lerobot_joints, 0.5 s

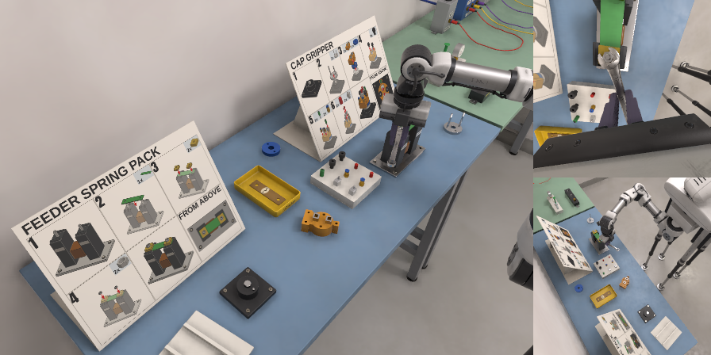R joints 82 111 -78 106 -66 96 98, 649 -190 1016, -2 -1 -100, -94 -33 2, 14. Torso joints 579. Base. Camera 305 696 1736, 48 -53 -69, -74 -67 0
{"j1.pos": 81.7, "j2.pos": 110.9, "j3.pos": -78.2, "j4.pos": 106.2, "j5.pos": -66.5, "j6.pos": 96.1, "j7.pos": 98.2, "grip.pos": 12, "t1.pos": 579.4, "forward.pos": 0.0, "left.pos": 0.0, "turn_left.pos": 0.0}

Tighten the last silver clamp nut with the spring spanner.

{"j1.pos": 83.6, "j2.pos": 110.2, "j3.pos": -76.3, "j4.pos": 109.1, "j5.pos": -66.4, "j6.pos": 95.3, "j7.pos": 95.2, "grip.pos": 0, "t1.pos": 579.4, "forward.pos": 0.3, "left.pos": 0.1, "turn_left.pos": 0.0}
